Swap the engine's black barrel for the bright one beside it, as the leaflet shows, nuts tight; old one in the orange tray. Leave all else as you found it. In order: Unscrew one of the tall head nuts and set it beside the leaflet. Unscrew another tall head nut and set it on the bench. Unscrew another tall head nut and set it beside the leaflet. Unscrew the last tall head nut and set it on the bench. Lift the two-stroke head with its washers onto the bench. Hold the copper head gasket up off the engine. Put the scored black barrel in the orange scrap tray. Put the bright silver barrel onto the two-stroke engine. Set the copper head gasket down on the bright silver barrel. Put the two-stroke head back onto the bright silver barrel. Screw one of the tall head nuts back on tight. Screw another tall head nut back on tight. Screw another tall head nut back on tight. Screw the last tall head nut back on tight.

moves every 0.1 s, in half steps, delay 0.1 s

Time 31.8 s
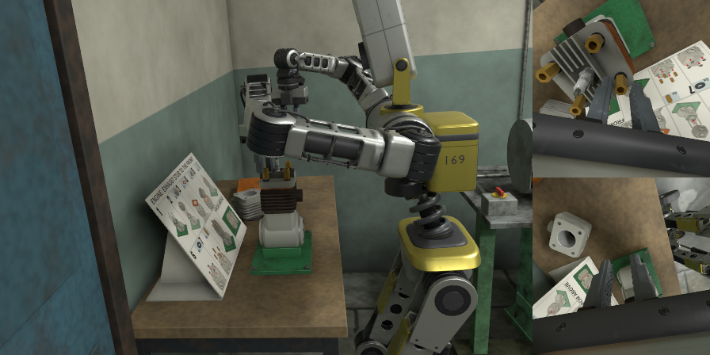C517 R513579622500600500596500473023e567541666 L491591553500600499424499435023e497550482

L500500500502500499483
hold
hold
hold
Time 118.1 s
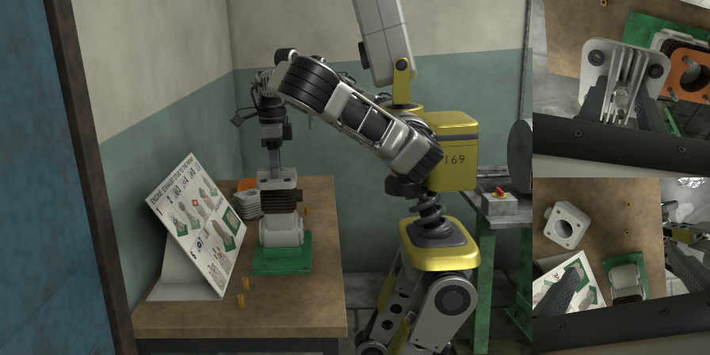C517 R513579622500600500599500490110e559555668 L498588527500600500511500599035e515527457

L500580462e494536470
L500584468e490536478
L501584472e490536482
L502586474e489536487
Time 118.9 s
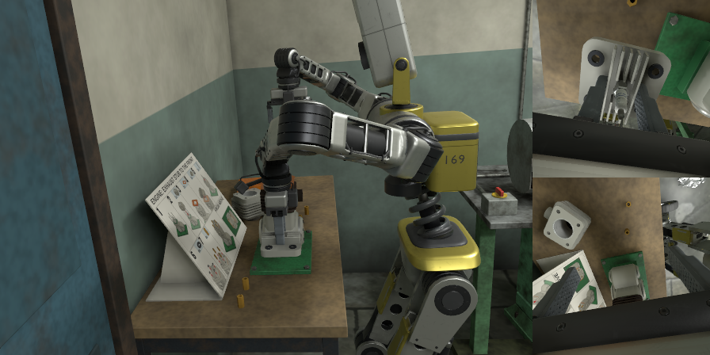C517 R513579622500600500599500490110e559555668 L498625513500600500511500599035e511543448

L501582478e489564485
L501568483
L500550487
L502526493e500524494
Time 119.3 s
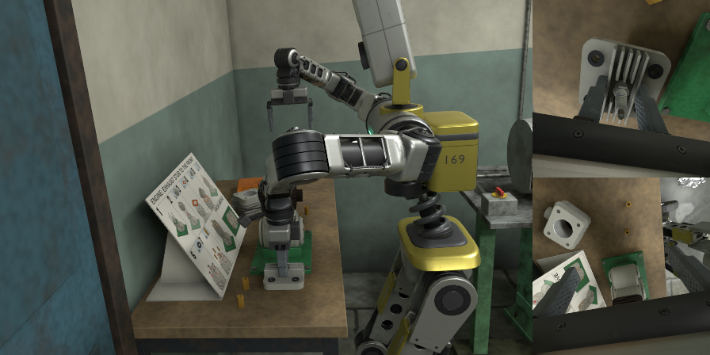C517 R513579622500600500600500490110e559555668 L498643508500600500511500599035e509555445

L501506497
hold
hold
hold
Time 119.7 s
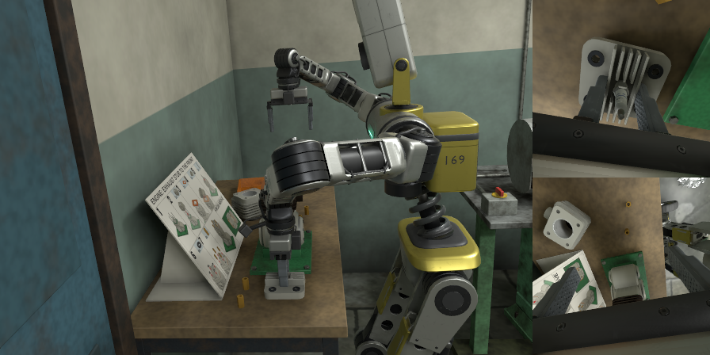C517 R513579622500600500599500490110e559556668 L498647507500600500511501599035e509558445

hold
L500504500
L500510500
L500512500
L500512500e498516501
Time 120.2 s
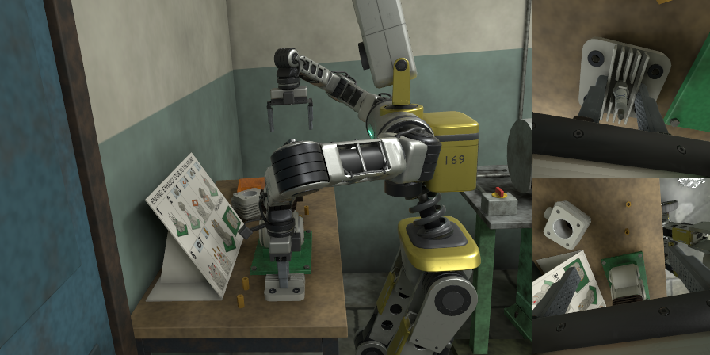C517 R513579622500600500599500490110e559556668 L498648507500600500511500599035e508559445

Le501514496
L500502500500500500519
hold
hold
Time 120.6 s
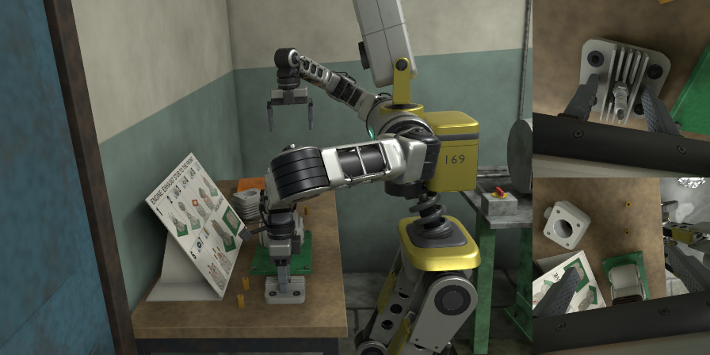C517 R513579622500600500600500490110e559555668 L498650508500600499511501599054e508561445

hold
L502496499
L502474499
L500446500
L499420503
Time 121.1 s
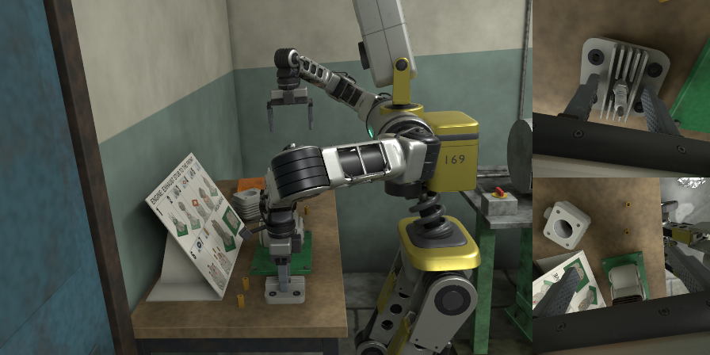C517 R513579622500600500599500490110e559556668 L498648508500600500511500599054e509560444

L499406509
L499398523e510444505
L500396536499500498494
L499398547
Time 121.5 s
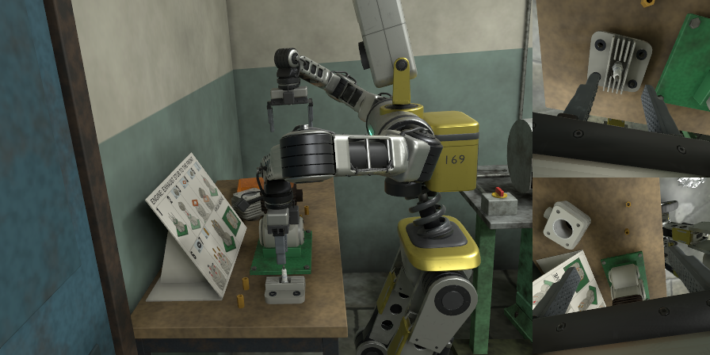C517 R513579622500600500599500490110e559556668 L498629510500600500511500599054e512551443

L501402552
L500402555
L498402556e497448547
L498402556e500446551
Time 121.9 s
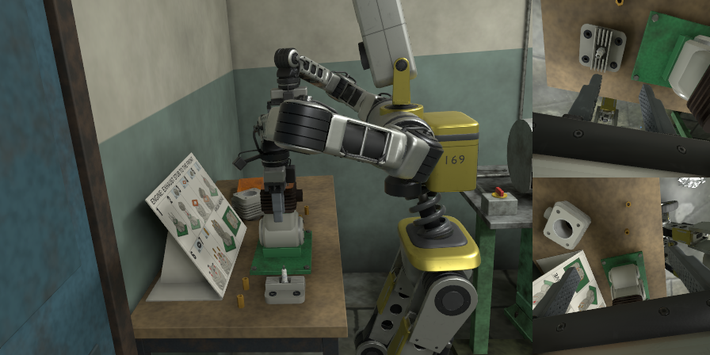C517 R513579622500600500599500490110e559556668 L498607520500600499511501599048e511541451

L500408561
L499434578
L498468596
L498508596
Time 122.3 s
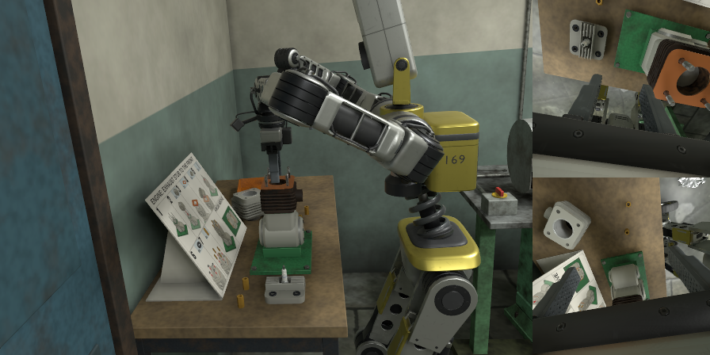C517 R513579622500600500599500490110e559556668 L498588534500600499511501599048e510531463

L498536583e480504579
R500500500 L497550547
L499550517
L500532500
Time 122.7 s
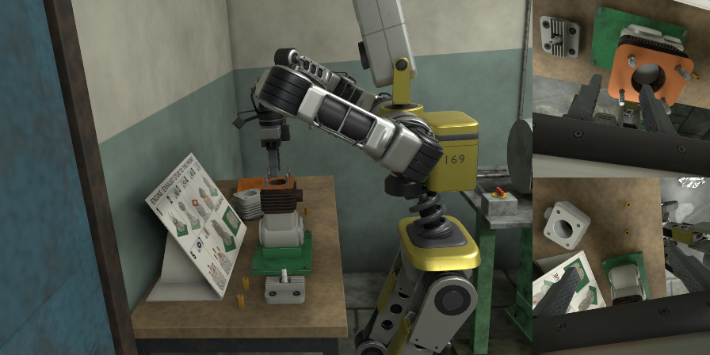C517 R513579622500600500600500490110e559555668 L498593551501600499511501599048e505531480

L499512498
hold
hold
L499510498
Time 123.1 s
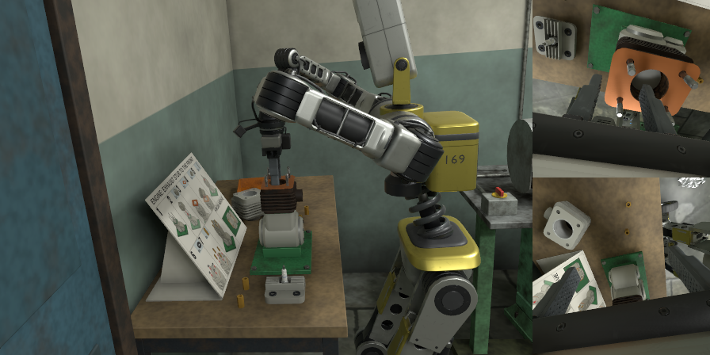C517 R513579622500600500600500490110e559556668 L498598551500600499511501599048e504533480

L499522498
L500526500
L502522499
L502512499
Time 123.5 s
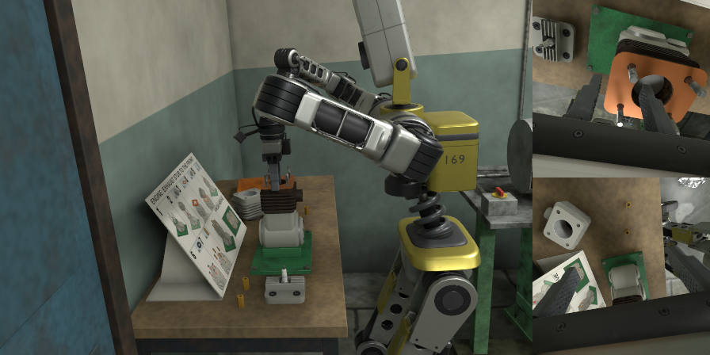C517 R513579622500600500599500490110e559556668 L498602551500600499511501599048e503534480

hold
hold
L498500501500498500478
hold
L500500500
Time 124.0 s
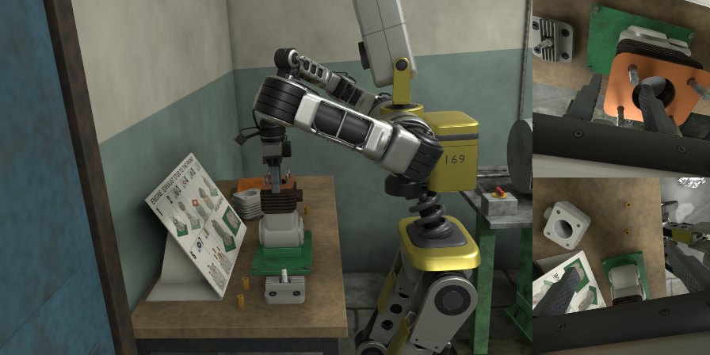C517 R513579622500600500599500490110e559556668 L498603551500600499510500599036e503535480

hold
hold
L500500500500500500493
hold
L500500500500500500504
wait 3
L500482500
R499500496 L500466500
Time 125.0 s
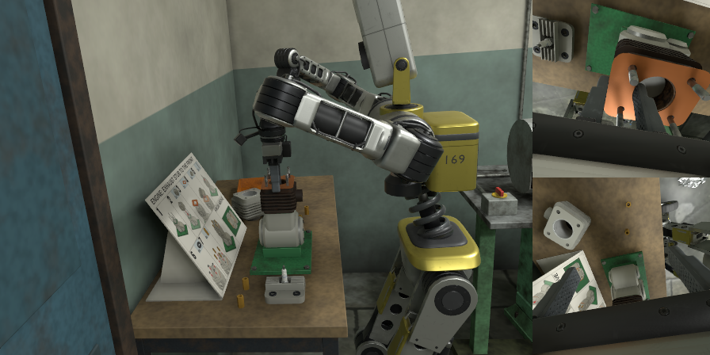C517 R513579622500600500599500490110e559556668 L498603551501600499510500599032e503535480

R495502474 L500456500
R488506447e465482484 L499458498e513478496
R481510420e444474472 L499454490
R477512402e430470460 L500450475
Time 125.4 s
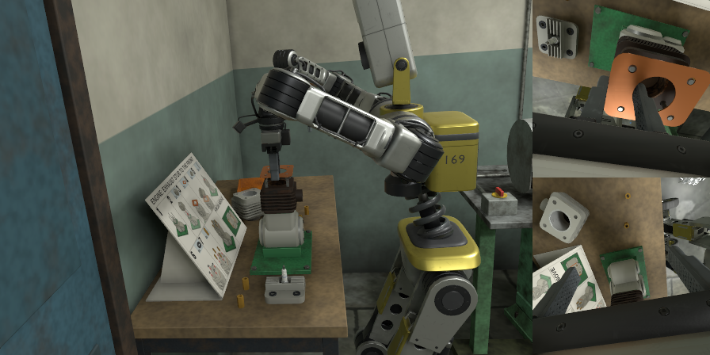C517 R511580614500600500599500490110e555554666 L498594550500600499510501599032e505532479

R476514392 L502454444
R476512392 L504464412
R476512390 L505474395
R476514390 L505482391500500500500e538510399
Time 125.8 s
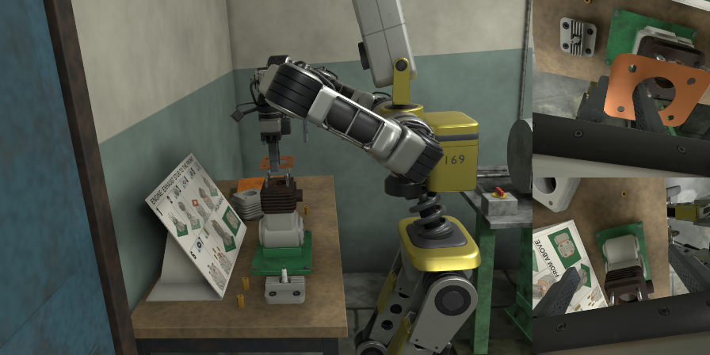C517 R506583592500600500599500490110e539548656 L498585537500600500510500599032e509529468

R476516392 L505486391e545514401
R477518396 L505486391e548522406
R480532403 L504484393e550528411
R483548419 L503486398e552532421
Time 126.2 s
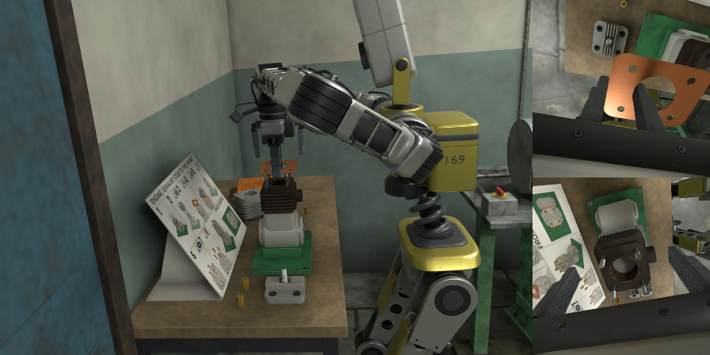C517 R501587569500600500599500490110e524544639 L499582514500600500510500599032e518532447

R488554451 L502488419e543528441
R496548482 L502492442e531522460
R499528498 L501494472e516510480
R501510502 L501498491500502500500
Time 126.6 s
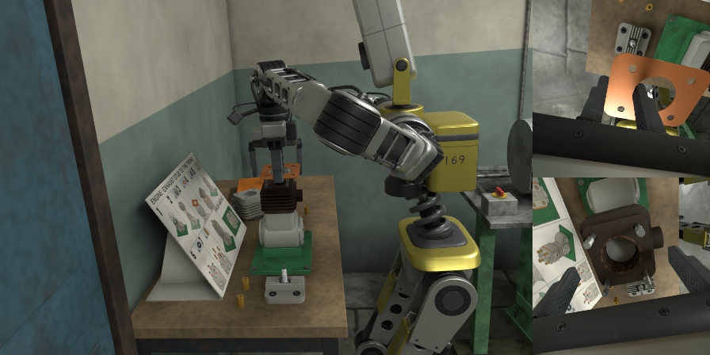C517 R499597560500600500599500490110e517547630 L500579498500600500510500599032e527538433

hold
L500500500500500500500
R498502501
R498516501
R500532500
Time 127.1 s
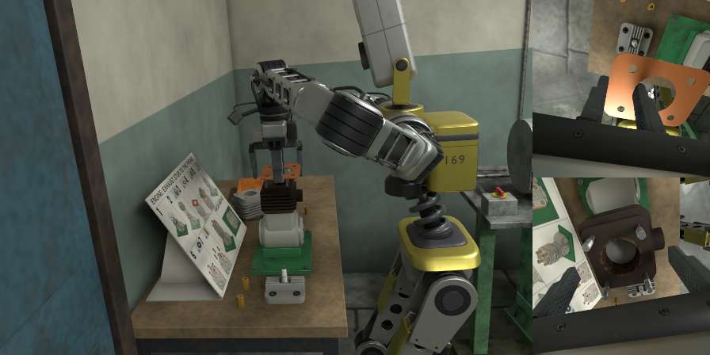C517 R499597560500600500600500490110e517548630 L500579498500600500511500599032e528539433

R500538500
R500534500
R500520500
hold
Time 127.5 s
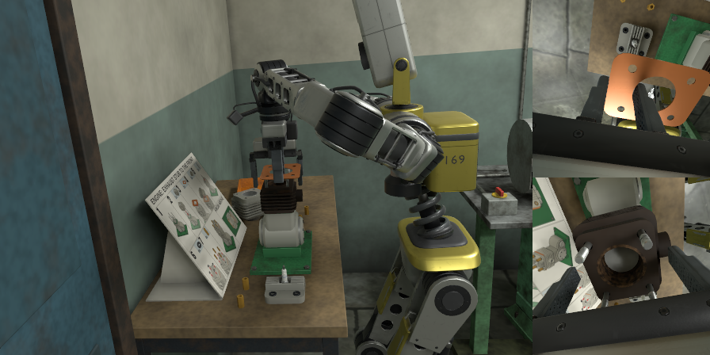C517 R499604560500600500600500490110e516551630 L500579498500600500511500599032e528539433

hold
R500500500500500500468
hold
hold
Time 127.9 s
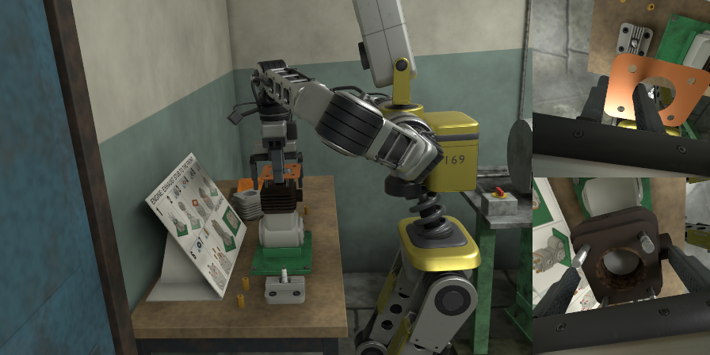C517 R499605560500600500600500490098e516552631 L500579498500600500511500599032e528539433

hold
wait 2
R500474500
R500448500e508470499
R500426500e512458498
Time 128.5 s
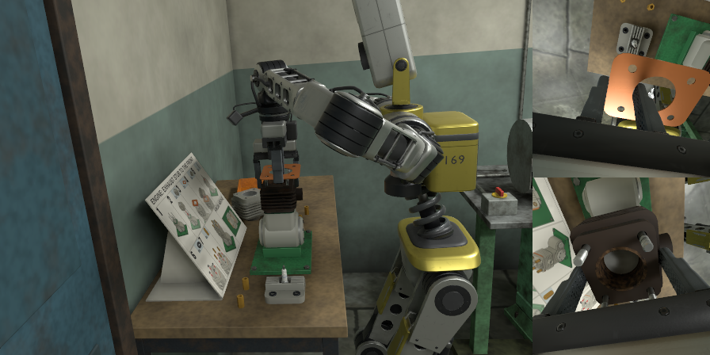C517 R499603561501600500599500490090e516551630 L500579498500600500511500599032e528539433

R500414500
R500412500
R500416500 L500500500
R500422500
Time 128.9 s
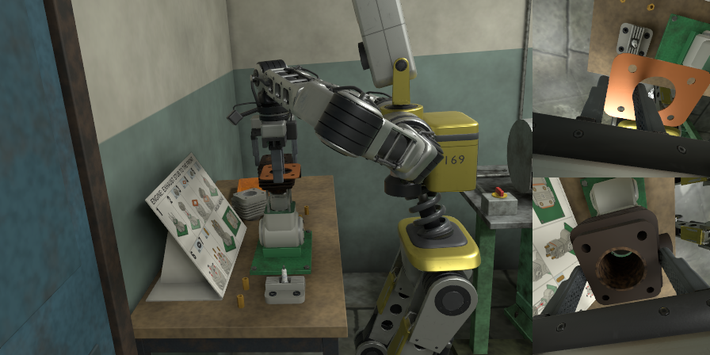C517 R499587561500600500600500490090e518543629 L500579498500600500511500599032e528539433

R500420500
R499418509e517460494
R497422522e530452507
R492450558e544462538
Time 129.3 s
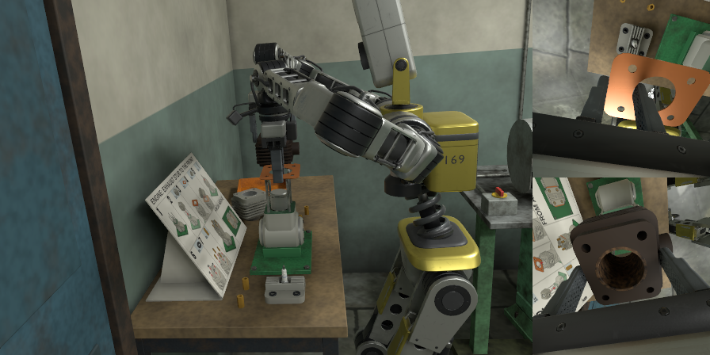C517 R499571562500600500600500490090e520536627 L500579498500600500511500599032e528539433

R489480592500498500500e551486565
R487494610e549510576
R487498612500498500500e550514572
R486506608e551514565
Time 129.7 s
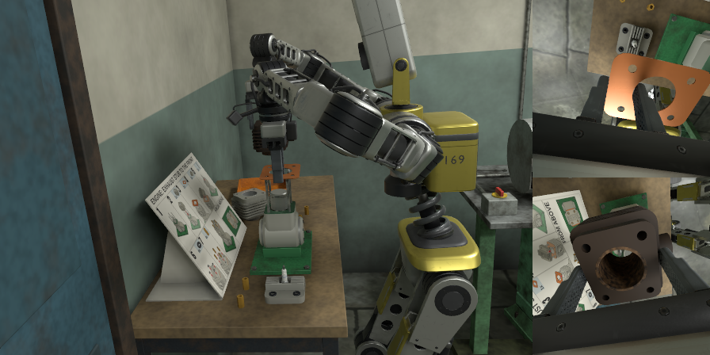C517 R496567581500600499600500491090e530533639 L500579498500600500511500599032e528539433

R487516606e548524562
R486528604500498500500e543536557
R486534602e541540552
R487540599e539542546
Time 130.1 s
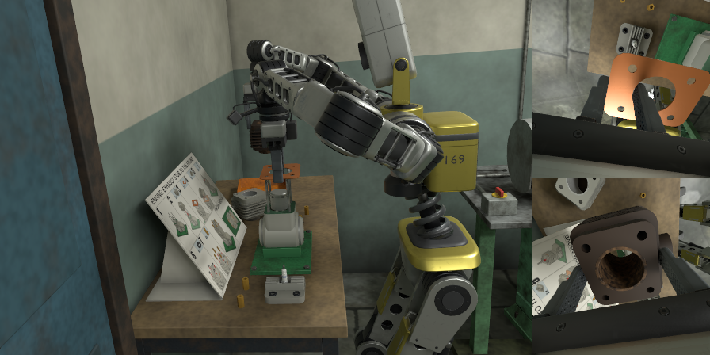C517 R493573604500600499600500493090e540538652 L500579498500600500511500599032e528539433

R488542597502498499500e539540542
R488544597e537538536
R488544597500498500500e536536530
R488544597e534536526
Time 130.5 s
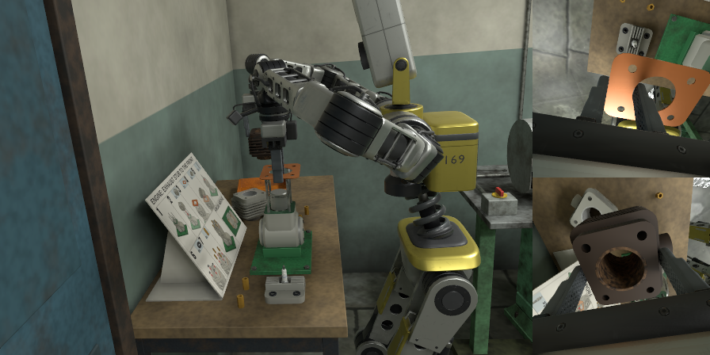C517 R490583625500600500600500494090e548547661 L500579498500600500511500599032e528539433

R488544595e530532521
R488542595500498500500e527526516
R488542595e521520512
R488544597e516520509
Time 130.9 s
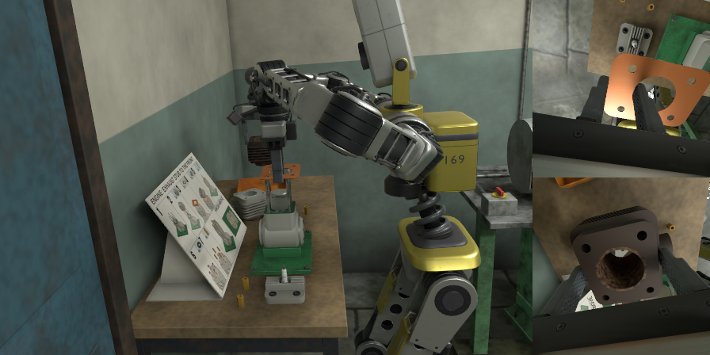C517 R488594646500600499600500496090e555554666 L500579498500600500511500599032e528539433

R488544597502498499500e508516506
R488542595
R485542594501498502500
R486542596
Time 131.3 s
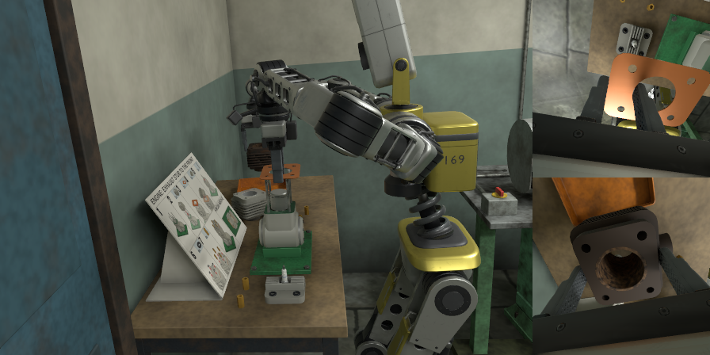C517 R485605667501600500600499497090e557558667 L500579498500600500511500599032e528539433

R486542596
R486544591502498499500
R487544580
R488540559501498502500
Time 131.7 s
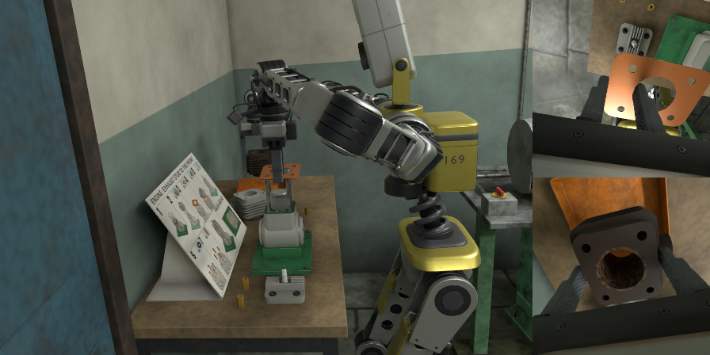C517 R483617689501600500600499498090e551563666 L500579498500600500511500599032e528539433

R493532534
R496514512
R496498499
hold
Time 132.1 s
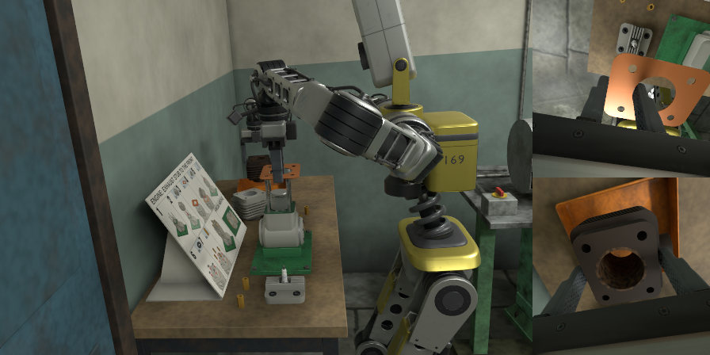C517 R482623694500600500600500498090e548565665 L500579498500600500511500599032e528539433

hold
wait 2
R501490497
hold
R501490497
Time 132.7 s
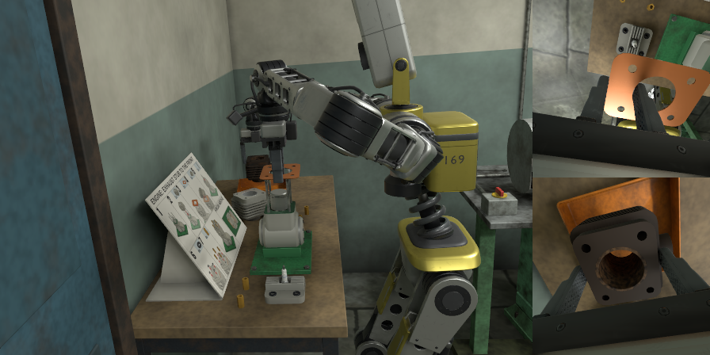C517 R482623694500600500600500499090e548565664 L500579498500600500511500599032e528539433

hold
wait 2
R502514499
R502536499
R502548499
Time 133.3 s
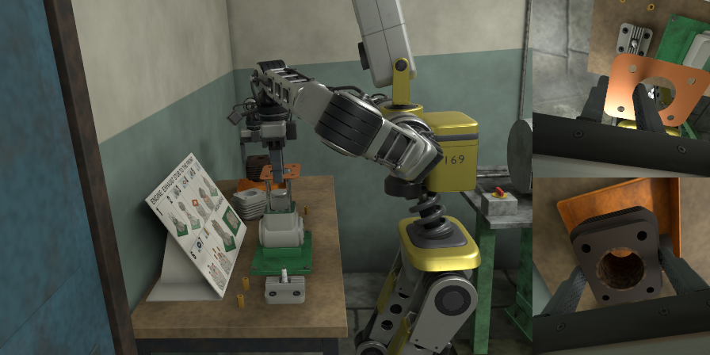C517 R482624694499600500600501498090e548565665 L500579498500600500511500599032e528539433

R499540498
R501530497
R501518497
R502506499
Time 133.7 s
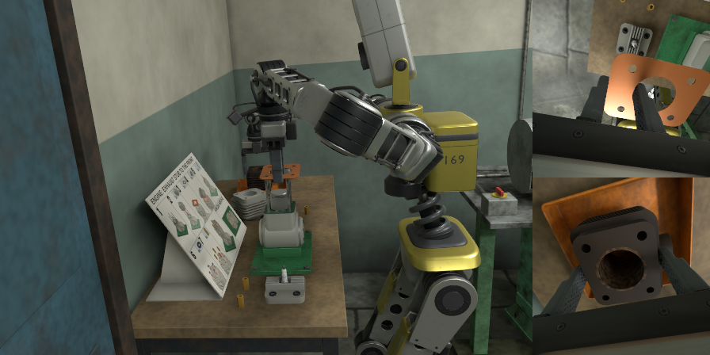C517 R482634694500600500600500498090e547569664 L500579498500600500511500599032e528539433

R500504500500500500520
hold
hold
R502502499
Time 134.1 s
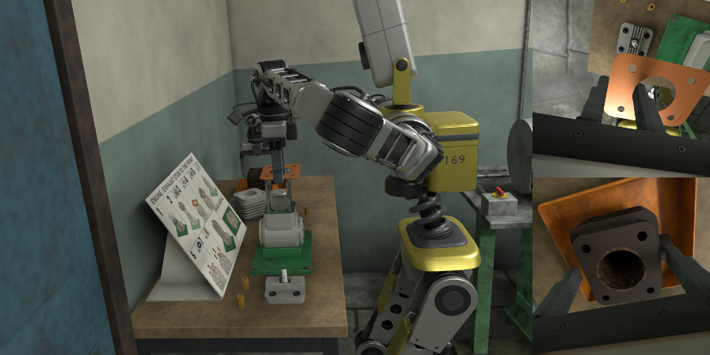C517 R482636694500600500600500498110e547570664 L500579498500600500511500599032e528539433

R502496499
R502476499
R500456494500506500500
R497450465500522500500
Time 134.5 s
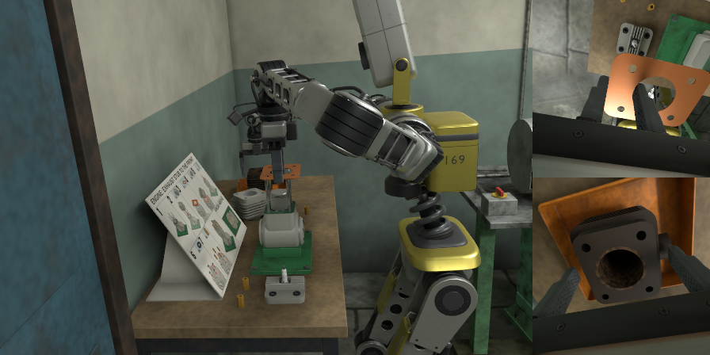C517 R482634694500600500600500498110e547569664 L500579498500600500511500599032e528539433

R492458433499540498500
R490476406499546498500
R489492392500546500500
R489500387500546500500e500490500
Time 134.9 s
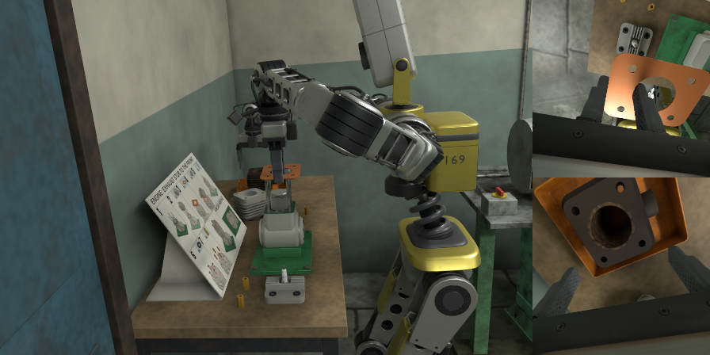C517 R480625681500600500597500475110e551566666 L500579498500600500511500599032e528539433

R487500386500546500500e487486494
R487500386499546498500
R489502386497546499500
R488502388498546501500
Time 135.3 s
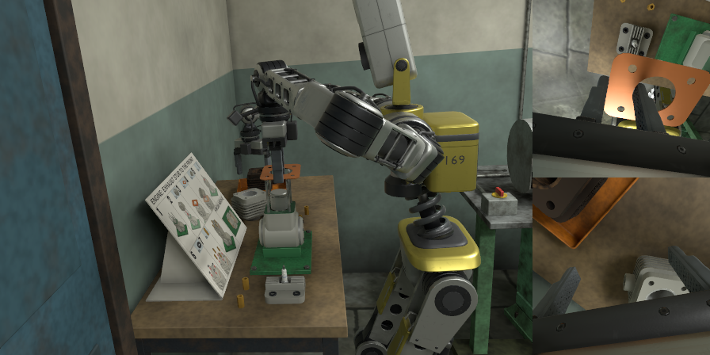C517 R478625657500600501583500445110e549563665 L500579498500600500511500599032e528539433

R488502396500544500500
R490500415500536500500
R494500439498526501500
R498500469498514501500
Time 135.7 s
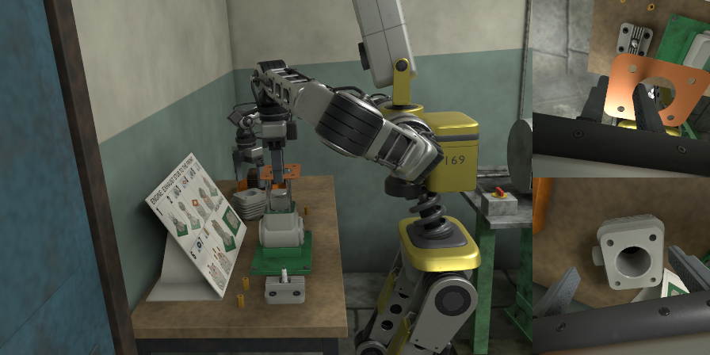C517 R475626636500600501563500422110e542563661 L500579498500600500511500599032e528539433

R499500490
hold
hold
hold
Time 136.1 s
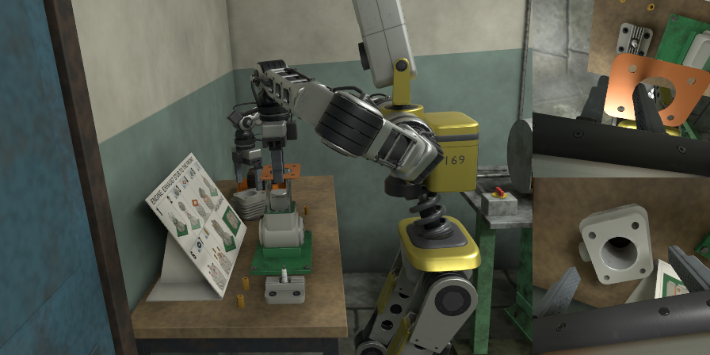C517 R475626631500600500558500418110e541563660 L500579498500600500511500599032e528539433

hold
R501502502
R501502504
hold
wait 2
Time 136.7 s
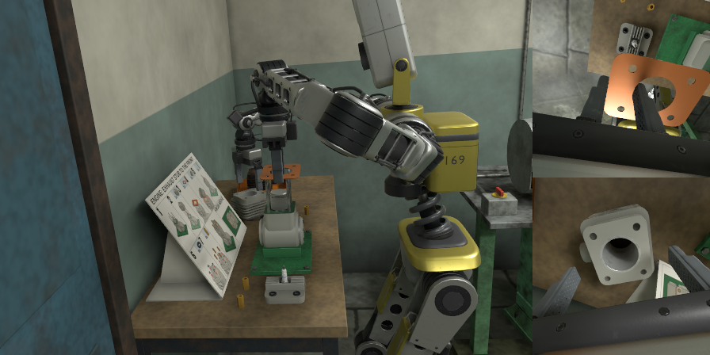C517 R475626632500600500558500418110e541563660 L500579498500600500511500599032e528539433

R498516501500502500500
R496530501
R498536501
R498534501
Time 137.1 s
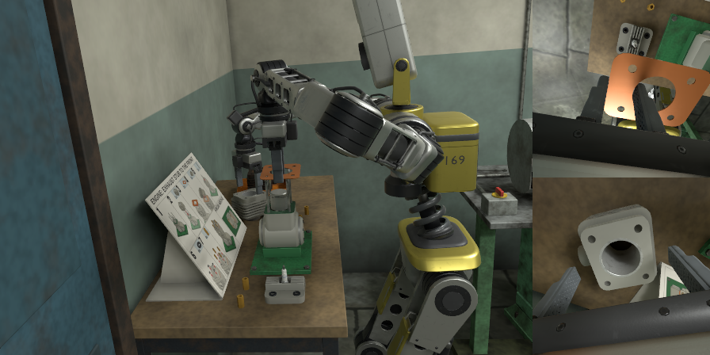C517 R475630632500600500557500418110e540564660 L500579498500600500511500599032e528539433

R500532500
R500526500
R500516500
hold
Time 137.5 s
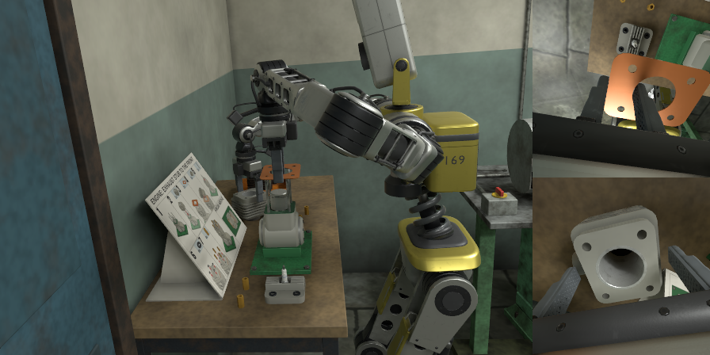C517 R475636632500600500557500418110e540567660 L500579498500600500511500599032e528539433

R500500500
R500500500500500500468
hold
hold
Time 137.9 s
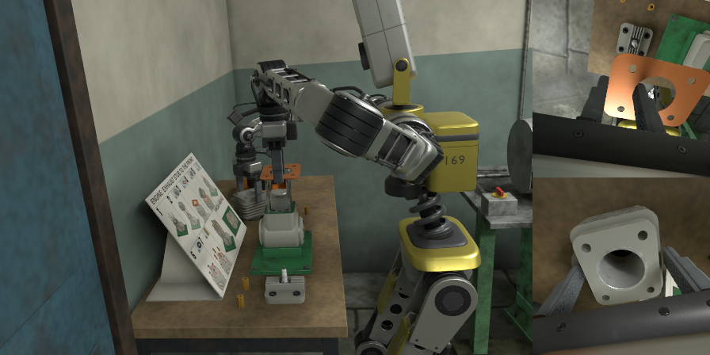C517 R475636632500600500557500418089e540567660 L500579498500600500511500599032e528539433

hold
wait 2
R500476500500506500500
R499448498500514500500e504474501
R501414489501526502500
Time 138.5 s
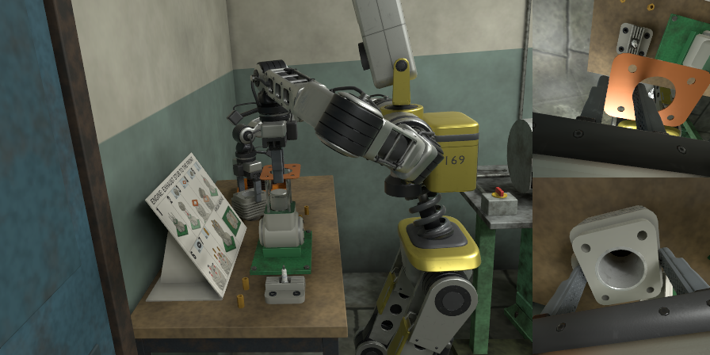C517 R475636632501600500556500417090e540567660 L500579498500600500511500599032e528539433

R506394479500538500500
R511396469500546500500
R514406459500550500500
R516408453501558502500
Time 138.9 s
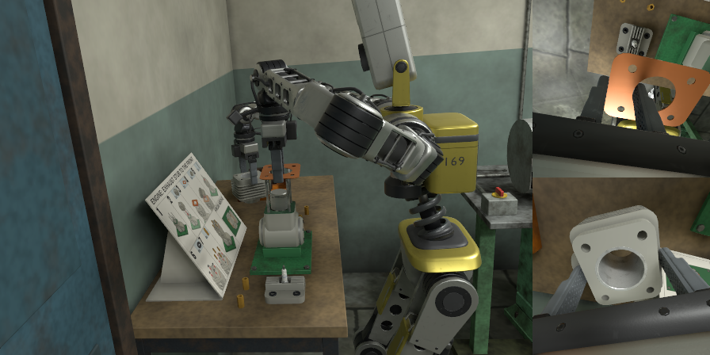C517 R476618628501600500532500405090e541559660 L500579498500600500511500599032e528539433

R516404448501562502500
R517402446500562500500
R519402443500560500500
R519402443500560500500e490448476
